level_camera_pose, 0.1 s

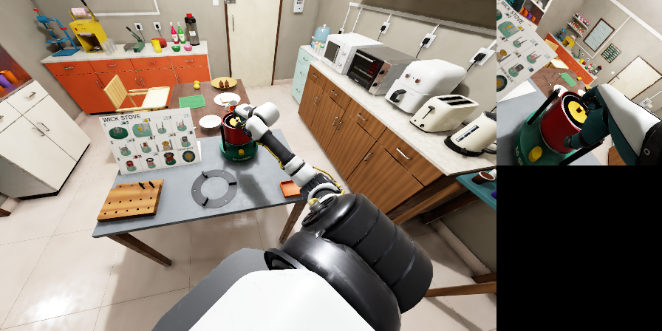R -40 460 656, -21 91 37, -52 -42 74, 53, tips 15 -1 124, 15 89 126, 6 44 74, -10 40 66, -21 39 60. Base. Head -41 49. Camera 713, 0 76 65, 100 0 0
R490615414479591537448458574053t500500500i500500500m500500500r500500500l500500500 B500500500 E500500

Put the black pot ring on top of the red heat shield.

R489620408479593531435463567039t500512500i500494500r500500501
